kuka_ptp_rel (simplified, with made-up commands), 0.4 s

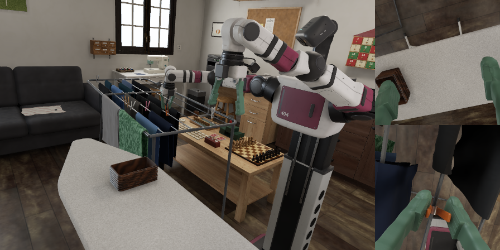R joints 0 87 59 79 -85 -114, 253 -727 988, -2 -16 -99, -99 10 0, 17. L joints 113 6 8 -156 115 -158, 528 -15 1218, 0 0 -100, 0 100 0, 100. Torso joints 772. Camera 1082 482 1413, -60 -72 -34, -78 61 8

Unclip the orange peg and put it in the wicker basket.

R: PTP_REL {A1 13.41, A2 -0.16, A3 -3.74, A4 -8.08, A5 -9.63, A6 -6.84}
R: GRIP(0.0)
L: PTP_REL {A1 0.49, A2 0.03, A3 -1.40, A4 -0.06, A5 -0.90, A6 -0.40}
